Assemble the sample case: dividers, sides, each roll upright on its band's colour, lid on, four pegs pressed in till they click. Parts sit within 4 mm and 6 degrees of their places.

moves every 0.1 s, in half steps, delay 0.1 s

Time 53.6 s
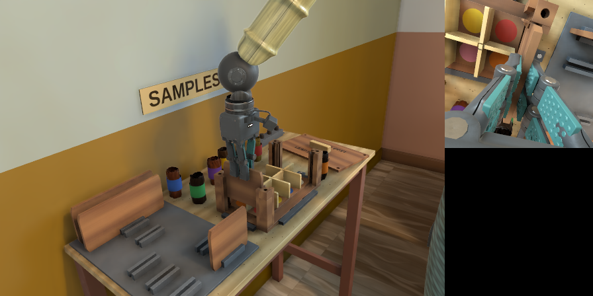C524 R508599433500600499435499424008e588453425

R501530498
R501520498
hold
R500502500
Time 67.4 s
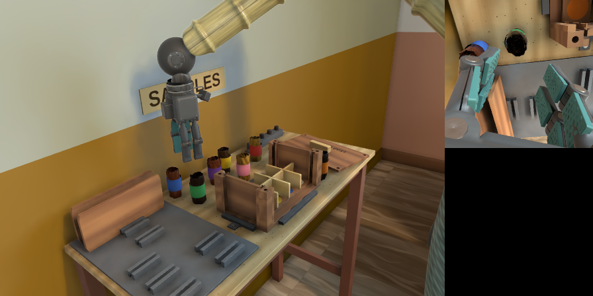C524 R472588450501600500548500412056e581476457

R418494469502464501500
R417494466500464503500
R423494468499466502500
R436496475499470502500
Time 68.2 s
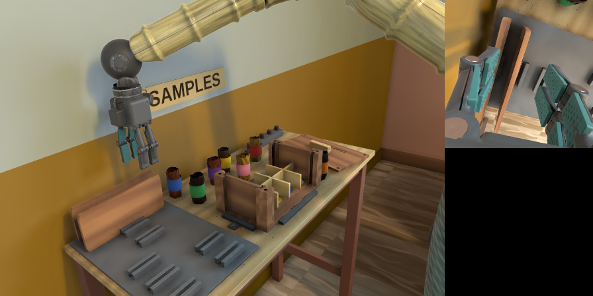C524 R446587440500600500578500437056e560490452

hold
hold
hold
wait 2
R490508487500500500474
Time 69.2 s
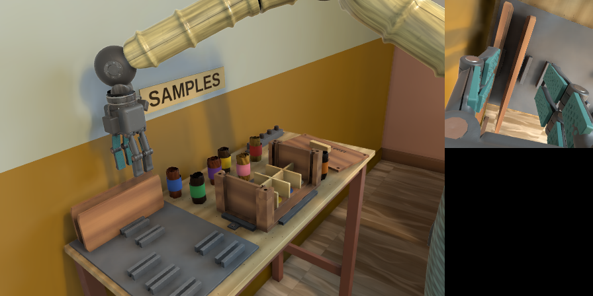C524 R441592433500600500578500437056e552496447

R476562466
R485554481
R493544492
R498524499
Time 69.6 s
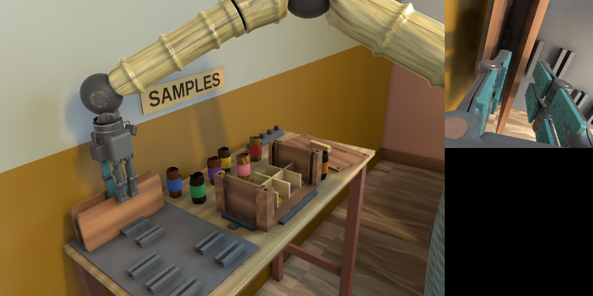C524 R436603427501600500578500437030e547501445

R501508498
hold
hold
R500500500500500500477
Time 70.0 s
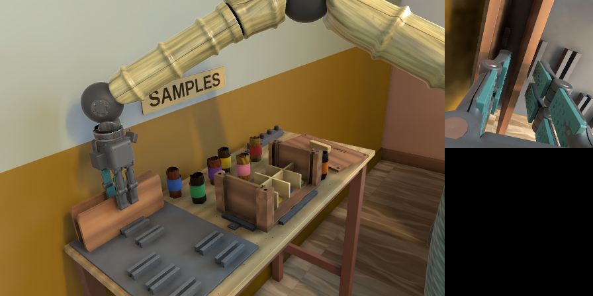C524 R436606426500600500578500437030e546502444

hold
hold
hold
R500496500
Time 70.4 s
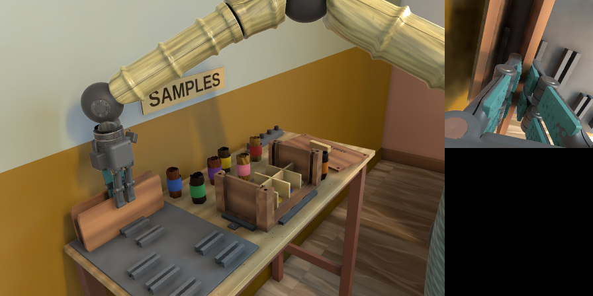C524 R436606426500600500578500437008e546502444

R500476500500500500497
R502452501500500500504
R510426503e525468504
R522412504
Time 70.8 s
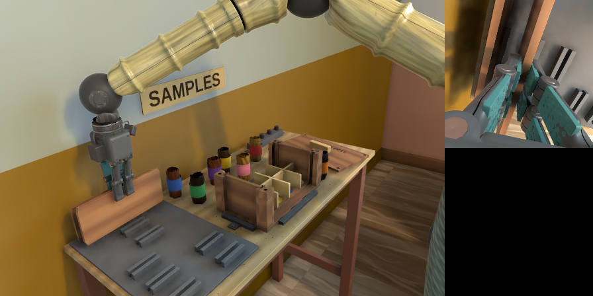C524 R437598427500600500578500437008e549498444

R545412507
R567420511
R587444515498502499500
R599466519e586446539
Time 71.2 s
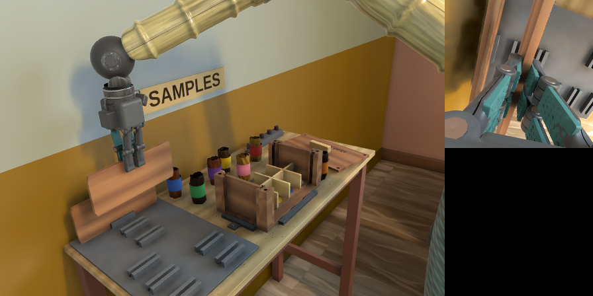C524 R450581429500600500578500437008e563484448

R605482521e589452541
R608486520e590456537
R611488520e591458533
R609488519e592462531
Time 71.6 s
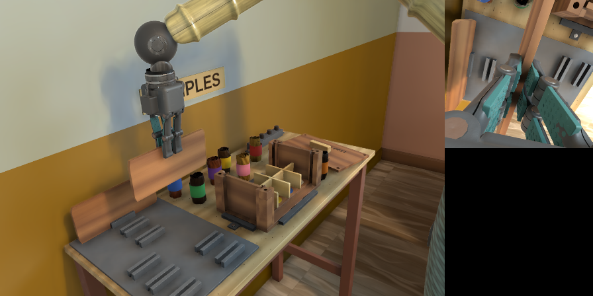C524 R470578433499600500577500437008e577477454

R608490520e594468529
R608490520e596472526
R608490520501502498500e599474526
R608488520
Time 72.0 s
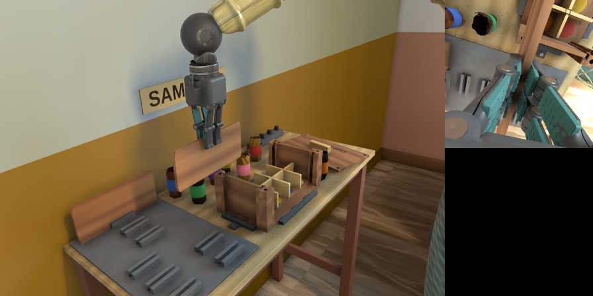C524 R496576438499600500577501436008e603468462

R609488519
R609490519
R609490519
R608492520498502499500e608500520
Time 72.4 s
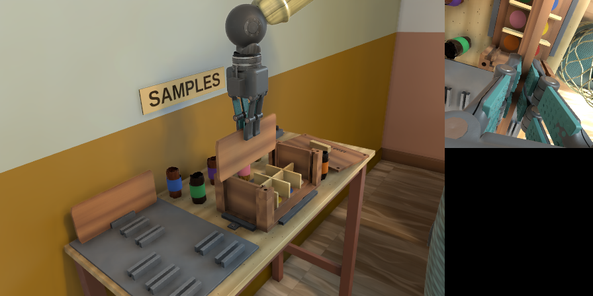C524 R516574442499600500577501436008e620464465

R605500521e607508522
R598510520e595510518
R567524511e556510513
R534534506e515508509
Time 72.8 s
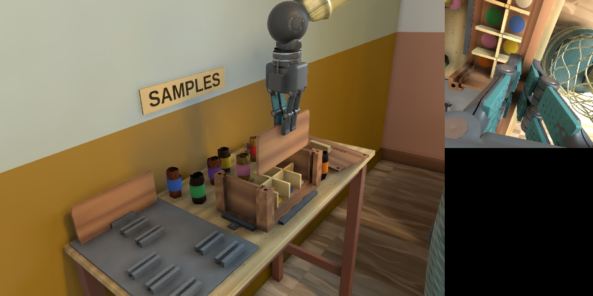C524 R537574446499600500576501435008e643465469

R509528502e496506505
R503512500
hold
hold
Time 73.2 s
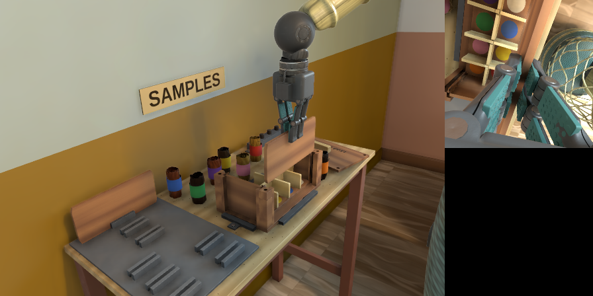C524 R540579446500600500576500435008e645466470

R498508499
R500518497500500497500
R500524497
R498524499
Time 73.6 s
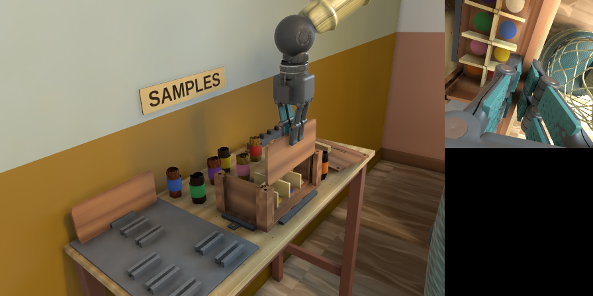C524 R540581446501600500576499435008e643467470

R500534500
R501546498
R501560498e469512514
R500566497e463516515
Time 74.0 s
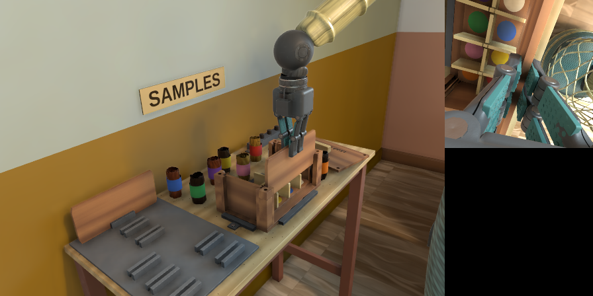C524 R540590446501600499576499435008e639468471

R500566500e460514512
R500556500e465512509
R500540497e475508506
R501526498e482506504
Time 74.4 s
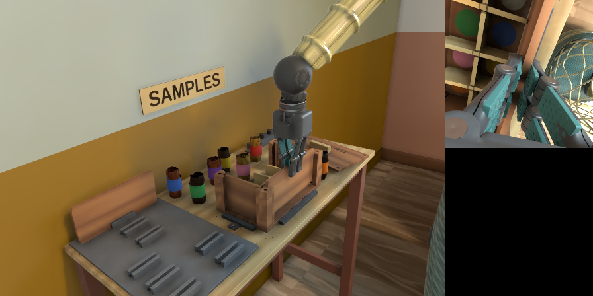C524 R540603446501600499576499435008e631471474

R500512500e493502502
hold
hold
hold
R500502500500500500540
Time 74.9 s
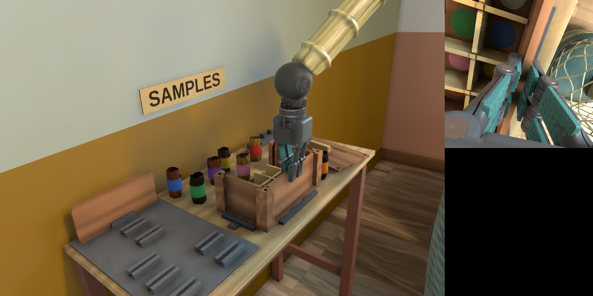C524 R540605446501600500576499435008e628472474

R500502500500500500540
R500500500500500500540
R500498497500500500520
hold
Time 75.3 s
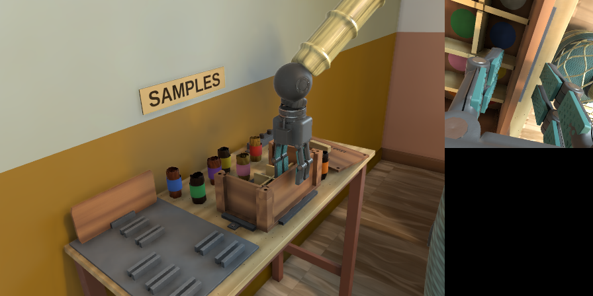C524 R540606446501600500576499435053e628472474

hold
R500488500
R500468500
R487452500
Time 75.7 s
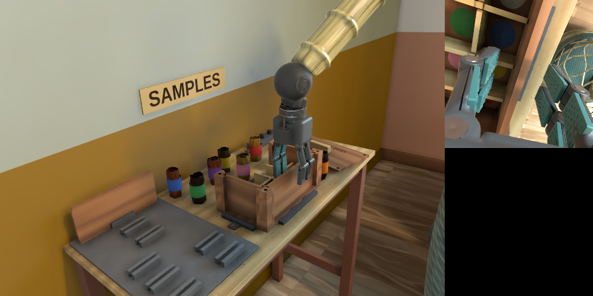C524 R540604446501600500576499435056e630471474

R466448501
R438458502e472498494
R413472501e441506495
R399484500e421510494
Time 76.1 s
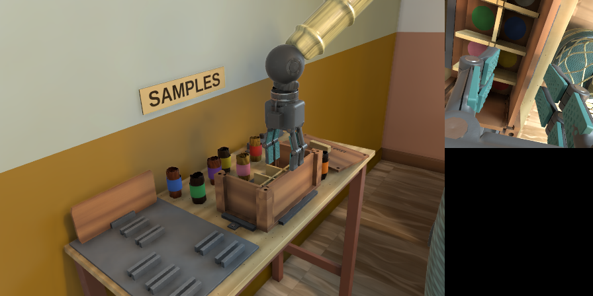C524 R531594446501600500576499435056e625470472

R395490502e416512491
R395492502e417514489
R396492500e417518489
R396492500e420520489
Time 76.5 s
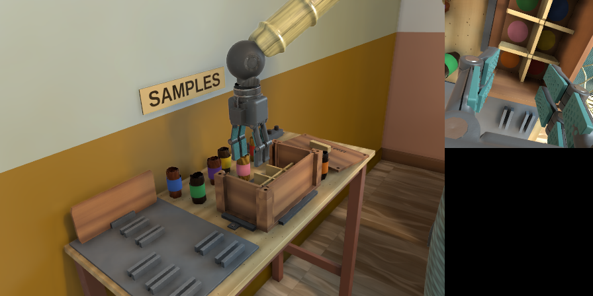C524 R508592446502600499576498435056e606473470

R395492502e421524484
R395494502e422526483
R396494500e422528483
R396492500e422530480
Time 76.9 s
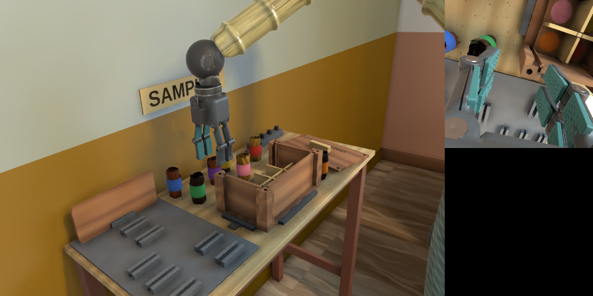C524 R486590447502600499576498435056e589479466

R395492502502500504500e424532477
R395492502e424536474
R395492502e422540473
R398494502e422542470
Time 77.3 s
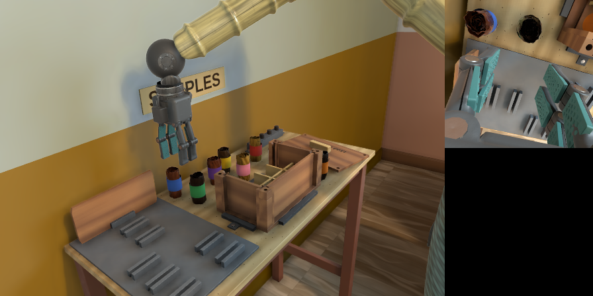C524 R463588447501600499576499435056e572487461

R399494503502498501500e423546468
R412494503
R433496501
R459496501
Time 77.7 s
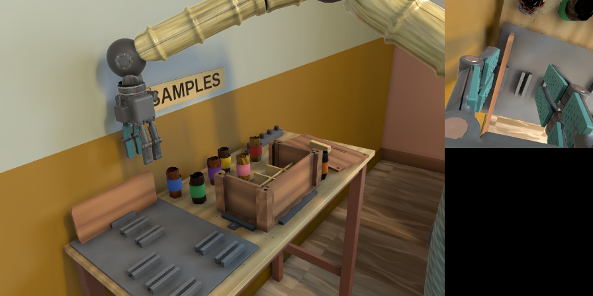C524 R445587447501600499577499436056e560495456

hold
hold
R502500501
hold
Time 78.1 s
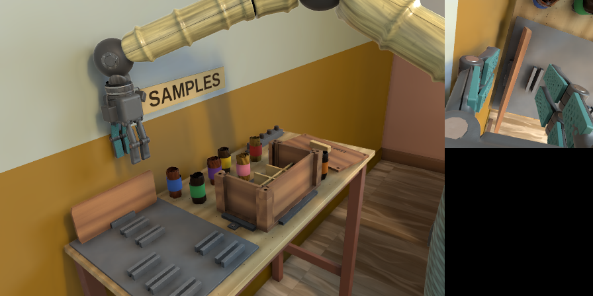C524 R440587447500600500577499436056e556497454

R493506492500500500474
R485514481
R473528464
R461542449500502500500
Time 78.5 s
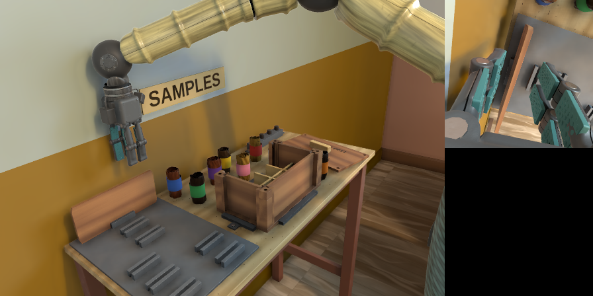C524 R438588445500600500577499436032e554498452

R459554448502502501500
R468560460e462540481
R480560474
R489552489
